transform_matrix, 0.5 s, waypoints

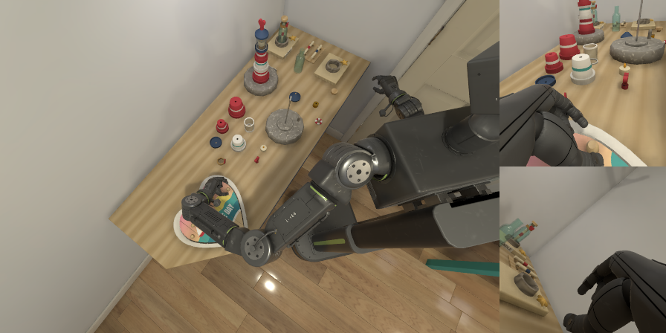R 500 -198 961, 71 2 -71, 70 17 70, 16, tips 13 20 104, 13 59 105, 6 37 62, -8 34 55, -18 33 50. L 192 540 885, -5 -55 -83, -99 11 -2, 22, tips 11 -14 105, 13 -60 106, 6 -36 62, -8 -34 55, -18 -33 50. Base. Camera -71 466 1792, 34 -4 -94, -20 -98 -3
right matrix: -0.132 0.696 0.706 0.500 0.985 0.172 0.015 -0.198 -0.111 0.697 -0.708 0.961; gripper: 0.016; thumb: 0.013 0.020 0.104; index: 0.013 0.059 0.105; middle: 0.006 0.037 0.062; ring: -0.008 0.034 0.055; little: -0.018 0.033 0.050
left matrix: -0.097 -0.994 -0.046 0.192 -0.828 0.106 -0.551 0.540 0.553 -0.016 -0.833 0.885; gripper: 0.022; thumb: 0.011 -0.014 0.105; index: 0.013 -0.060 0.106; middle: 0.006 -0.036 0.062; ring: -0.008 -0.034 0.055; little: -0.018 -0.033 0.050
base: 0.000 0.000 0.000

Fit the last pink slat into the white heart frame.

right matrix: -0.138 0.694 0.706 0.500 0.985 0.170 0.026 -0.199 -0.102 0.699 -0.708 0.961; thumb: 0.013 0.019 0.105; index: 0.013 0.059 0.106; little: -0.017 0.033 0.050
left matrix: -0.140 -0.978 0.155 0.225 -0.900 0.061 -0.431 0.460 0.413 -0.199 -0.889 0.977; gripper: 0.035; thumb: 0.012 -0.008 0.104; index: 0.012 -0.072 0.105; ring: -0.008 -0.034 0.054
